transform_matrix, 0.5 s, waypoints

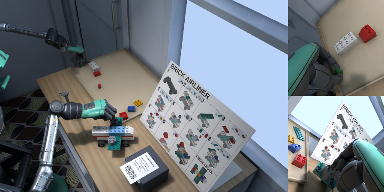R 538 87 924, 58 3 -82, 80 20 57, 0, tips 21 44 80, 17 48 124, 6 44 75, -10 40 66, -22 39 60. L 346 544 851, -1 0 -100, -87 -49 1, 3, tips 15 -34 123, 16 -59 125, 6 -43 66, -10 -40 59, -21 -40 54. Base. Camera 622 -628 1717, 4 72 -69, 100 -6 0
right matrix: -0.181 0.797 0.576 0.538 0.980 0.197 0.034 0.087 -0.086 0.570 -0.817 0.924; gripper: 0.000; thumb: 0.021 0.044 0.080; index: 0.017 0.048 0.124; middle: 0.006 0.044 0.075; ring: -0.010 0.040 0.066; little: -0.022 0.039 0.060
left matrix: 0.489 -0.872 -0.006 0.346 -0.872 -0.489 -0.002 0.544 -0.002 0.006 -1.000 0.851; gripper: 0.003; thumb: 0.015 -0.034 0.123; index: 0.016 -0.059 0.125; middle: 0.006 -0.043 0.066; ring: -0.010 -0.040 0.059; little: -0.021 -0.040 0.054
base: 0.000 0.000 0.000

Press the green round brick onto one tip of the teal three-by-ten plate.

right matrix: -0.181 0.797 0.576 0.538 0.980 0.197 0.035 0.087 -0.086 0.570 -0.817 0.924; index: 0.017 0.047 0.125
left matrix: 0.443 -0.896 -0.007 0.353 -0.896 -0.443 -0.001 0.534 -0.002 0.007 -1.000 0.870; gripper: 0.000; thumb: 0.016 -0.046 0.120; index: 0.017 -0.049 0.121; middle: 0.006 -0.045 0.063; ring: -0.011 -0.042 0.057; little: -0.021 -0.041 0.052
